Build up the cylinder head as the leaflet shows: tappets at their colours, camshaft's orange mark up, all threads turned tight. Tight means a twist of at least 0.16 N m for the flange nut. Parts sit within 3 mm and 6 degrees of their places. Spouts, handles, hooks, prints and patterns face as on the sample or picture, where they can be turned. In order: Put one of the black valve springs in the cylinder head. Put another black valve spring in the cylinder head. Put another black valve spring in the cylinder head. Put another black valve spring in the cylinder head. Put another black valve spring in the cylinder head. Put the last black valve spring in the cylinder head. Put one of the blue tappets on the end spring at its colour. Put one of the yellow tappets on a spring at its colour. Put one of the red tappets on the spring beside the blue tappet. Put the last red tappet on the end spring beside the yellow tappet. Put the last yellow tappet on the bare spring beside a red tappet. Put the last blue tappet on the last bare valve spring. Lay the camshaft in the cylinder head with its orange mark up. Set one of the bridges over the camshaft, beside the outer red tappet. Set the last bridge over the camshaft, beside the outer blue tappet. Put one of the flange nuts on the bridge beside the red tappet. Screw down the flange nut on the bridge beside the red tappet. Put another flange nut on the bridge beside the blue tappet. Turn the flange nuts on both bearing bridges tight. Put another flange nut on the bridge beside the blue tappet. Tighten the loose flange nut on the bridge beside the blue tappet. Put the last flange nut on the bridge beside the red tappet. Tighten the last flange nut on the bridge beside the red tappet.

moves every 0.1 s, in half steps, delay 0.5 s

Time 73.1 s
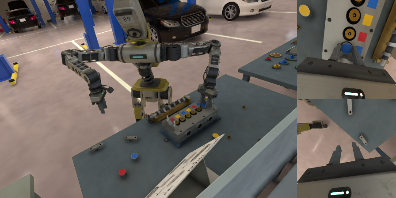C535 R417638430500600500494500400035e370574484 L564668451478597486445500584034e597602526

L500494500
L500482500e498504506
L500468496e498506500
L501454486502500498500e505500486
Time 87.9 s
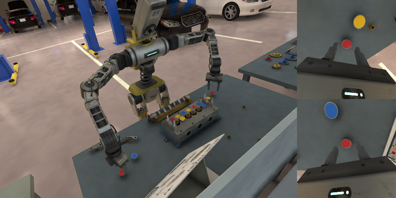C535 R441678361500600501574500433054e412598422 L598677507500600500411500545054e603595573

R500520500 L498520502
R500530500498500500500 L498530502
R500532500e512510493 L500532500
R500528500 L500530500e503504488
R500522498 L500524500e503500488
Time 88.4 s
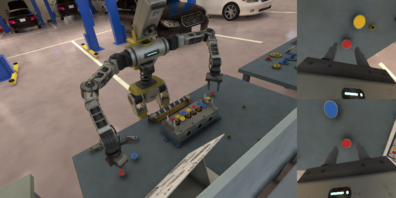C535 R441678361500600500574500433054e412598422 L598678507500600500411500545054e603595573

L500512500
R500504500
hold
R500500500500500500460 L500500500500500500460
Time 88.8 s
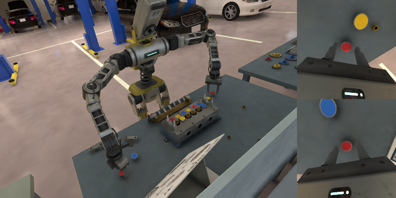C535 R441684361500600499574499433054e414600422 L598685507500600500411500545054e603596571

R500500500500500502460 L500500500500500500460
R500500500500500500465 L500500500500500500460
R500500500500500500500 L500500500500500500490
L500500500500500500490
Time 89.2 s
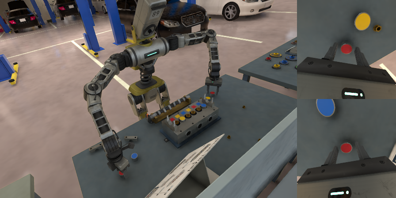C535 R441686361500600499574499433054e414601422 L598686507500600500411500545054e604596570

L500500500500500500490
hold
hold
hold
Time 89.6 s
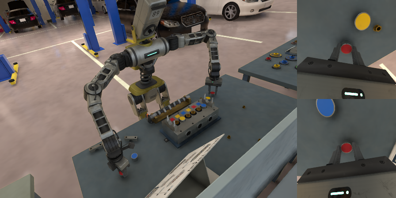C535 R441686361500600499574500433035e414601422 L598686507500600500411500545035e604596570

hold
L500488500
L500472498
L498446496
L496424492
L489410484
L483406477
L474408465
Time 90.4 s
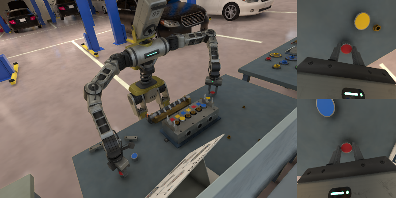C535 R441686361500600499574500433035e415601422 L598684507500600500411500545035e603596571

L468416453e510472457
L459428442e511466435
L455440434
L448452426
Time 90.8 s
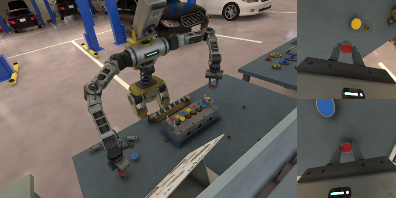C535 R441686361500600499574500433035e415601422 L596665504500600500411501545035e603593574

L444464421
L442476419
L442484417
L442486417
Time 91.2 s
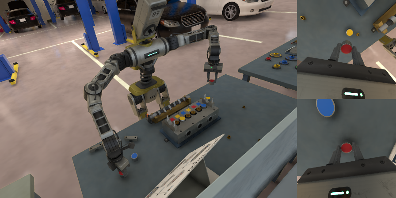C535 R441686361500600499574500433035e414602422 L587649492500600500411500546035e605586561

L442488415
L442494415
L442502419e460494408
L448522426e460504420
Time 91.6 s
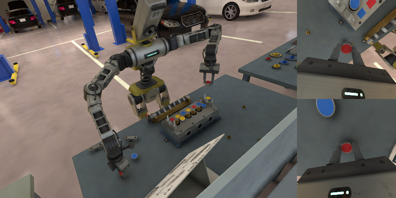C535 R441686361500600499574500433035e414602422 L575643474500600500411500545035e604581539

L457544438e465518436
L472564457e474532453
L485570475e482534469
L494556490
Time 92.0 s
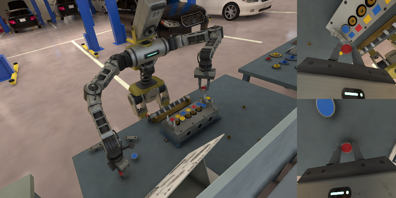C535 R441686361500600499574500433035e414601422 L562642455500600501411500545035e597579518

L498534498
L500516500
hold
hold
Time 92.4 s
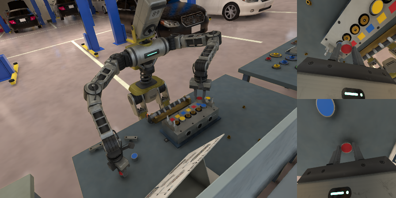C535 R441686361500600499574500433035e414601422 L555654445500600500411500545035e590585507

hold
hold
L502504500500502502500
L502512500
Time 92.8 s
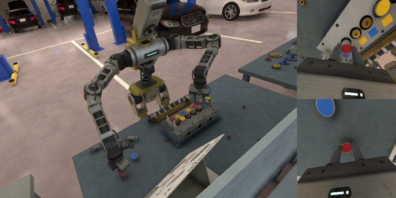C535 R441686361500600499574500433035e415601422 L555659445500600500411501545035e590588506

L502520502
L502526502
L502528500
L500528500
L498520500
L500514500
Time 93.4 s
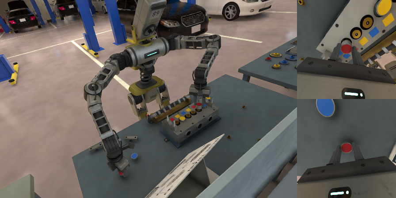C535 R441686361500600499574500433035e415601422 L555662445499600500411500546035e590589506

L500508500
hold
hold
R500488500 L500500500500500500510
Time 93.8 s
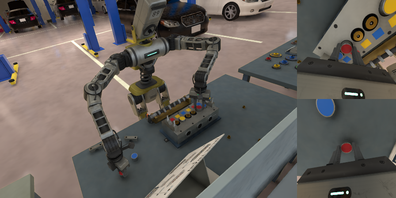C535 R441686361500600499574500433035e415601422 L555667445500600500411500546035e590592505

R500474502 L500498500500500500508
R502448504 L500488500
R506424506 L500474500
R515408511 L502450502
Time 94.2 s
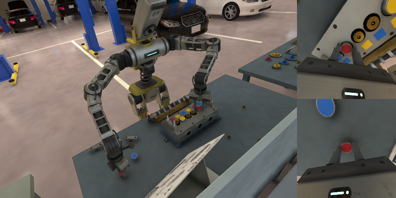C535 R441686361500600499574500433035e415601422 L555668445500600500411500546035e590593505

R523406517 L504428506
R535410526 L509412514
R546416534 L515410523
R556428543 L526432541
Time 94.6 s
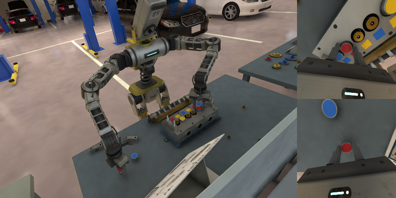C535 R442676362500600499574500433035e411596423 L555666445500600500411500546043e590591506

R565440551e502470502 L537464556502500500511
R573454555e512472497 L545502568
R579466558 L548532574
R579480560 L545554572
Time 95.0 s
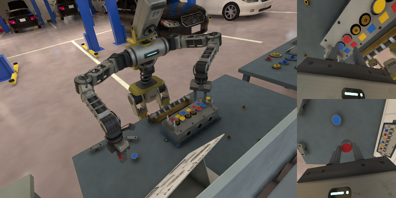C535 R449656367500600499574499433035e406588425 L557648448500600499411500546043e593583510

R581486560 L543562566e525522567
R581490560 L541566564
R581490562 L541568564
R581492562 L541570564
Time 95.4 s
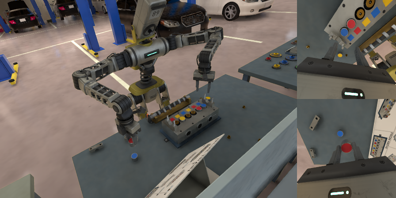C535 R464646379500600499574500433035e408583424 L566646462500600500411500546054e600582525

R581490562e556480489 L539566562
R581490562 L537560556
R581490562 L532554551
R581498562 L524540537
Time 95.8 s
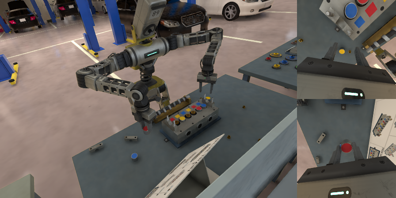C535 R484643395500600499574500433035e416581422 L577663478500600500411499546054e605588540

R579506558 L515524523
R571528553 L506510510
R558548543
R539564528 L500500500
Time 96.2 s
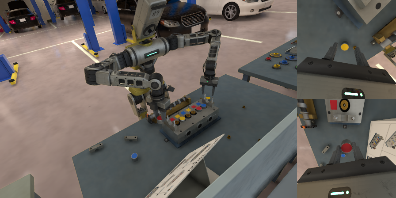C535 R499641407500600499574500433035e429577420 L583674489499600500411499546054e606594552

R523568517e530526499
R508554508e518518499
R502534502
R500514500
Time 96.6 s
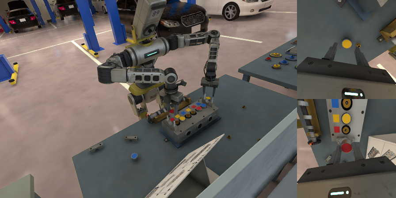C535 R515647418500600499574500433035e444579419 L585678492500600500411499546054e606595555

hold
hold
hold
R500500500
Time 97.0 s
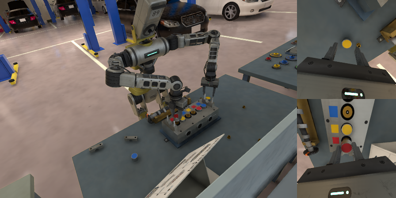C535 R518659421500600499574500433035e449583419 L585677492500600500411499546054e606595555

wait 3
R500504500 L500510500
R498512500502500500500 L498520500498498500500
R498520498 L498528500
R500524498 L500532500
R500526500 L500530500
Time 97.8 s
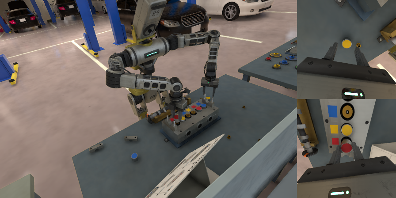C535 R518659421500600499574500433035e449584419 L585677492500600500411499546054e606595555

R500526500 L500524500500500498500
R500522500
R500514500 L500504500
R500508500
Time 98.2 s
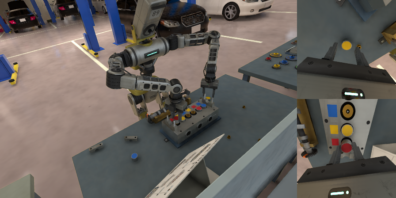C535 R518662421500600500574500433035e449586419 L585682492500600500411500545054e606597554

R500502500
L500498500500500500460
L500500500500500500460
L500500500500500500460
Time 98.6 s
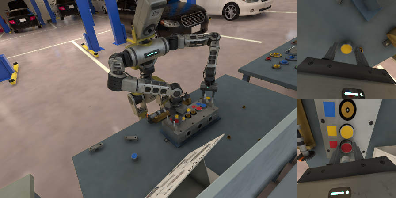C535 R518668421500600500574500433035e450589419 L585686492500600500411500545054e606598553

L500500500500500500490
L500500500500500500490
L500500500500500500490
hold
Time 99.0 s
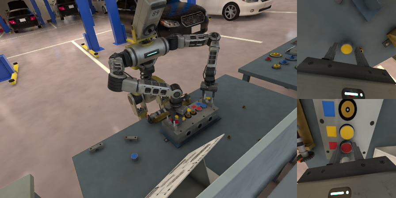C535 R518668421500600500574500433035e450589419 L585686492500600500411501545035e606598553

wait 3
R500500500500500500510 L500488500
R500498500500500500508 L500470500
R500488500 L500442498e501474512
R500470500 L498420496
R500444500 L489406488
R500420500 L483402481
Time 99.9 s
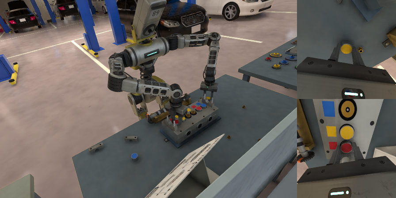C535 R518668421500600500574500433045e450589419 L585686492500600500411500545035e606598553

R496402498 L474404465
R492396494 L466412454e498464452
R481396489 L455426440e493460428
R469402481500500500511 L449440430
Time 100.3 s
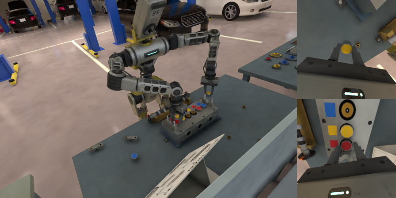C535 R518661421500600500574500433043e449585419 L584670491500600499411501545035e606592556

R446424469e446464509 L442456423
R428450457 L440468419
R416484450 L438478417
R411514448 L436486415
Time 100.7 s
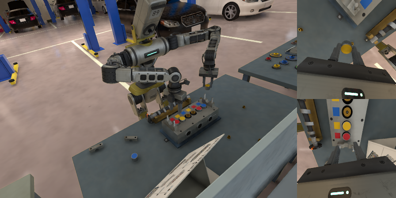C535 R516639419500600500574500433043e444576420 L577650481500600500411500545035e605584547

R414536450 L436490415
R418548452 L438496417e448494414
R420554452 L444518423e446504422
R420556452 L451542432
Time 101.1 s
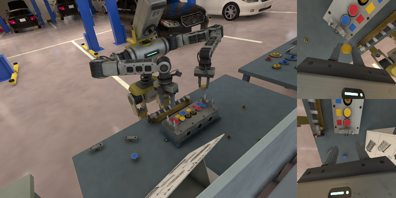C535 R501628411501600500574499433054e429572421 L564643464500600500411500545035e600580526

R420558454 L466562454
R424558456 L481570473
R428564457e465522514 L493558488
R432570459 L500538496
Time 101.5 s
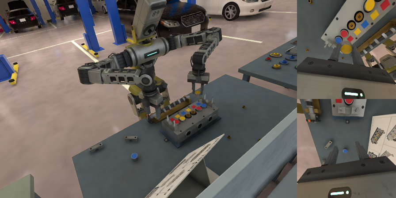C535 R483637400501600500574500433054e414578423 L551643445500600500411500545035e589579506

R442576467 L502518500
R457582476
R471584483
R483578489
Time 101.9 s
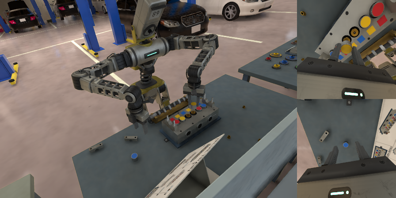C535 R466651390500600500574500433054e404585426 L545656438500600500411500545035e583587498

R492560494500500500500 L500500500
R498538498
R500518500
hold
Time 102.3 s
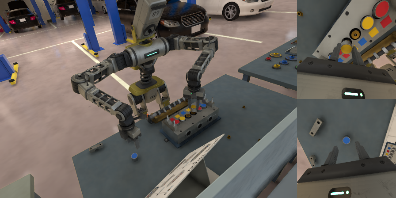C535 R456668384500600500574500433054e402591427 L546659438500600499411501545035e583588498

hold
hold
hold
R500508500 L500504500
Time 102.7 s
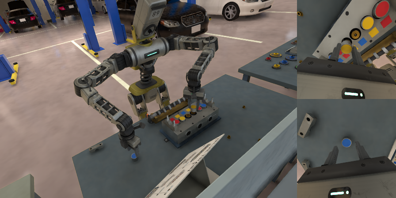C535 R455678383500600500574500433054e404594426 L546659438500600500411501545035e583588498

R500520500 L500512502
R500530500 L498520502500500502500
R500532500 L498526500
R498528500e510502496 L500528500
R500522500 L500528500
R500512500 L500522500
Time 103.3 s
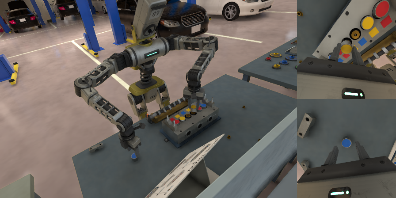C535 R455679383500600500574500433054e405595425 L546660438500600500411501545035e583588498

L500516500
L500506500
L500502500
R500500500500500500460
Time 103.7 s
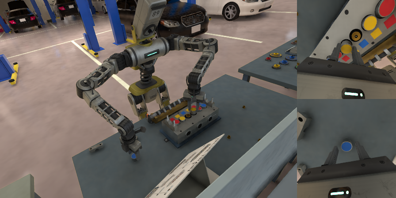C535 R455685383500600500574500433054e407596424 L545665438500600500411500545035e583592498

R500500500500500500460
R500500500500500500460
R500500500500500500490
R500500500500500500490
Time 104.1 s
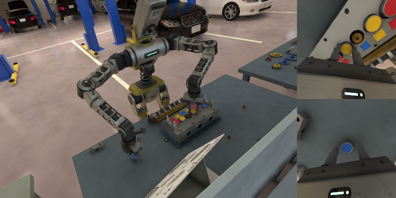C535 R455686383500600500574500433054e407596424 L545668438500600500411500545035e582593497

R500500500500500500490
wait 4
R500486500 L500500500500500500510
R502468502 L500498500500500500508
R506440502 L500488500
R510416506 L500474502
R519402511 L504452504
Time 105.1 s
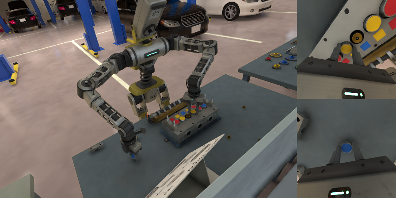C535 R455686383500600500574500433035e407596424 L545668438500600500411500545035e582593497

R531400519 L508432508502498500500
R545406528 L523428519500490500500
R558416535 L538436532500482500500
R572430543e529468489 L556458547500476500500
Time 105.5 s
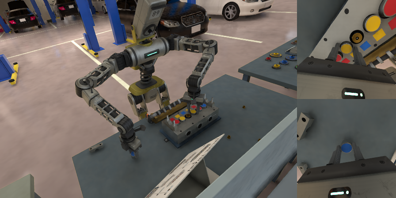C535 R455677383500600500574500433035e403592426 L545666438500600499411500545043e583591498

R580446548e543468484 L569478559502470500500
R587462552e553474481 L575488564502468500500
R591472554 L575490564500468500500
R593480554 L575490566500466500500e538490584
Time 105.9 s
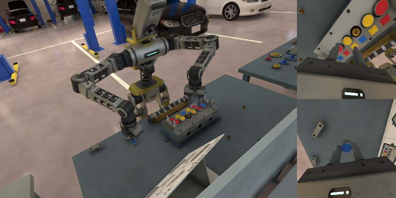C535 R463656388500600500574500433035e404586426 L549653441500600499409500541043e588584504

R593488556 L577492566502466500500
R593492556 L577490564502468500500
R595490556 L575492564500468500500
R595490556e590482498 L573496565500466500500
